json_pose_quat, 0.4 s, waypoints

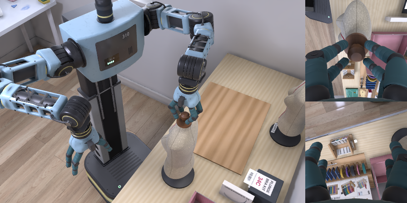R 409 -347 1185, 0 0 -100, 0 100 0, 112, tips 19 -66 131, 19 66 131, -19 66 131, -19 -66 131. L 510 -12 1216, 0 0 -100, 97 26 0, 27, tips 18 22 131, 19 -21 131, -19 -22 131, -19 21 131. Base. Camera 924 -525 1996, -51 45 -74, 66 75 0
{"right": {"position": [0.409, -0.347, 1.185], "rotation": [0.001, -0.001, -1.000, 0.000], "gripper": 0.112, "thumb": [0.019, -0.066, 0.131], "index": [0.019, 0.066, 0.131], "middle": [-0.019, 0.066, 0.131], "ring": [-0.019, -0.066, 0.131]}, "left": {"position": [0.510, -0.012, 1.216], "rotation": [0.002, -0.609, -0.793, 0.000], "gripper": 0.027, "thumb": [0.018, 0.022, 0.131], "index": [0.019, -0.021, 0.131], "middle": [-0.019, -0.022, 0.131], "ring": [-0.019, 0.021, 0.131]}, "base": [0.000, 0.000, 0.000]}

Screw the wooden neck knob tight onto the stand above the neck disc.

{"right": {"rotation": [0.000, -0.001, -1.000, 0.000]}, "left": {"position": [0.512, -0.011, 1.217], "rotation": [0.003, -0.098, -0.995, -0.001], "gripper": 0.026, "thumb": [0.019, 0.021, 0.131], "ring": [-0.019, 0.022, 0.131]}}
